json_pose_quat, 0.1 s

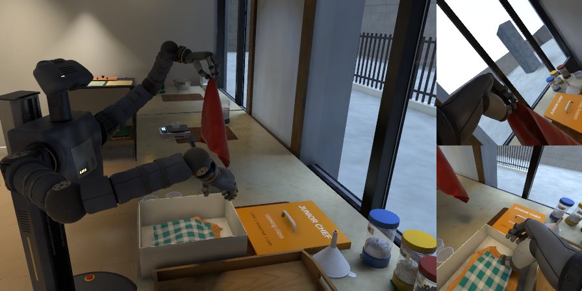R 616 -84 207, -30 40 -87, 80 60 0, 40, tips 15 19 124, 21 74 126, 4 75 126, -13 75 122, -28 77 109. L 530 281 499, 61 -12 -78, -77 15 -62, 0, tips 15 -33 123, 22 -46 124, 4 -45 124, -13 -47 122, -28 -48 110. Base. Camera 809 -985 707, -19 92 -35, 98 21 1
{"right": {"position": [0.616, -0.084, 0.207], "rotation": [0.232, -0.432, -0.864, -0.114], "gripper": 0.040, "thumb": [0.015, 0.019, 0.124], "index": [0.021, 0.074, 0.126], "middle": [0.004, 0.075, 0.126], "ring": [-0.013, 0.075, 0.122], "little": [-0.028, 0.077, 0.109]}, "left": {"position": [0.530, 0.281, 0.499], "rotation": [0.208, -0.602, 0.728, -0.254], "gripper": 0.000, "thumb": [0.015, -0.033, 0.123], "index": [0.022, -0.046, 0.124], "middle": [0.004, -0.045, 0.124], "ring": [-0.013, -0.047, 0.122], "little": [-0.028, -0.048, 0.110]}, "base": [0.000, 0.000, 0.000]}

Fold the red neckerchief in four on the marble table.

{"right": {"index": [0.021, 0.075, 0.126], "little": [-0.028, 0.078, 0.109]}, "left": {"thumb": [0.016, -0.043, 0.120], "index": [0.020, -0.039, 0.121], "middle": [0.004, -0.043, 0.123]}}
